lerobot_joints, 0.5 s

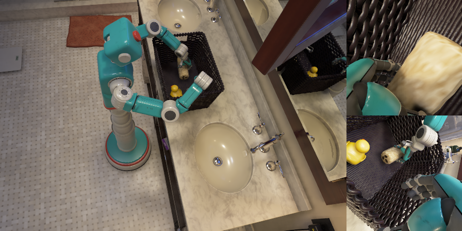R joints 77 25 -28 78 74 -109 -55, 408 -116 701, 25 -13 -96, 0 99 -13, 54, tips 9 -1 82, 14 63 83, -2 62 83, -10 63 80, -19 64 70. L joints 94 31 -127 69 87 -42 38, 427 165 476, -28 10 -95, -95 10 29, 57, tips 10 2 82, 14 -64 83, 3 -65 82, -9 -65 80, -18 -60 72. Torso joints 425. Camera 63 -691 1679, 17 41 -90, 97 -21 9
{"right_j1.pos": 76.6, "right_j2.pos": 24.7, "right_j3.pos": -28.0, "right_j4.pos": 78.2, "right_j5.pos": 74.2, "right_j6.pos": -108.8, "right_j7.pos": -55.4, "right_grip.pos": 85, "right_thumb_x.pos": 9.4, "right_thumb_y.pos": -0.8, "right_thumb_z.pos": 81.7, "right_index_x.pos": 13.9, "right_index_y.pos": 63.0, "right_index_z.pos": 82.6, "right_middle_x.pos": -1.9, "right_middle_y.pos": 62.4, "right_middle_z.pos": 82.5, "right_ring_x.pos": -9.8, "right_ring_y.pos": 62.5, "right_ring_z.pos": 80.1, "right_little_x.pos": -18.8, "right_little_y.pos": 63.8, "right_little_z.pos": 70.2, "left_j1.pos": 94.1, "left_j2.pos": 30.5, "left_j3.pos": -126.5, "left_j4.pos": 69.2, "left_j5.pos": 86.8, "left_j6.pos": -41.8, "left_j7.pos": 37.9, "left_grip.pos": 90, "left_thumb_x.pos": 10.2, "left_thumb_y.pos": 2.1, "left_thumb_z.pos": 82.0, "left_index_x.pos": 14.0, "left_index_y.pos": -64.5, "left_index_z.pos": 83.0, "left_middle_x.pos": 2.6, "left_middle_y.pos": -64.9, "left_middle_z.pos": 82.3, "left_ring_x.pos": -8.5, "left_ring_y.pos": -64.5, "left_ring_z.pos": 80.4, "left_little_x.pos": -18.2, "left_little_y.pos": -60.1, "left_little_z.pos": 71.7, "t1.pos": 424.8}

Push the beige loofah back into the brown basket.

{"right_j1.pos": 76.5, "right_j2.pos": 24.7, "right_j3.pos": -28.0, "right_j4.pos": 78.3, "right_j5.pos": 74.2, "right_j6.pos": -108.8, "right_j7.pos": -55.4, "right_grip.pos": 85, "right_thumb_x.pos": 9.4, "right_thumb_y.pos": -1.0, "right_thumb_z.pos": 81.7, "right_index_x.pos": 13.9, "right_index_y.pos": 63.1, "right_index_z.pos": 82.9, "right_middle_x.pos": -2.4, "right_middle_y.pos": 61.3, "right_middle_z.pos": 82.3, "right_ring_x.pos": -9.0, "right_ring_y.pos": 63.1, "right_ring_z.pos": 80.0, "right_little_x.pos": -19.1, "right_little_y.pos": 63.6, "right_little_z.pos": 70.5, "left_j1.pos": 92.1, "left_j2.pos": 20.2, "left_j3.pos": -124.7, "left_j4.pos": 60.7, "left_j5.pos": 86.3, "left_j6.pos": -49.1, "left_j7.pos": 55.4, "left_grip.pos": 66, "left_thumb_x.pos": 9.6, "left_thumb_y.pos": -9.3, "left_thumb_z.pos": 82.8, "left_index_x.pos": 14.0, "left_index_y.pos": -59.8, "left_index_z.pos": 83.3, "left_middle_x.pos": 2.7, "left_middle_y.pos": -61.0, "left_middle_z.pos": 82.4, "left_ring_x.pos": -8.4, "left_ring_y.pos": -63.6, "left_ring_z.pos": 80.5, "left_little_x.pos": -18.1, "left_little_y.pos": -60.0, "left_little_z.pos": 71.9, "t1.pos": 425.2}
